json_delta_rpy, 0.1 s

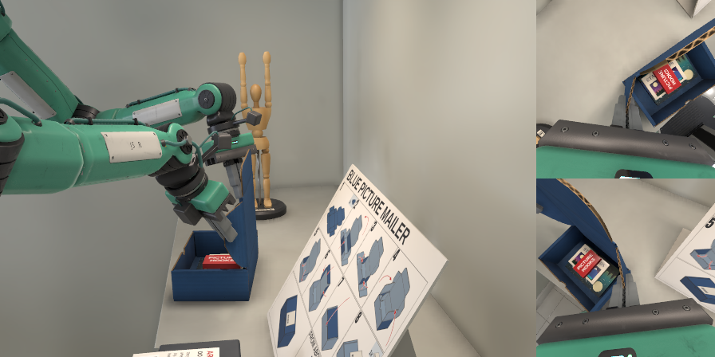R 613 -2 911, 42 40 -82, 71 -70 2, 2. L 629 253 912, 23 -23 -95, -75 -66 -2, 2. Base. Camera 686 -1003 1266, 0 97 -25, 100 -1 -3

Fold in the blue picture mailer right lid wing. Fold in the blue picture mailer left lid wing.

{"right": {"position": {"x": -3.5, "y": 3.9, "z": -0.4}, "rotation": {"roll": 0.3, "pitch": -0.6, "yaw": -6.1}, "grip": 0.00}, "left": {"position": {"x": -4.3, "y": -2.9, "z": -0.9}, "rotation": {"roll": -0.5, "pitch": -0.4, "yaw": 6.2}, "grip": 0.00}}
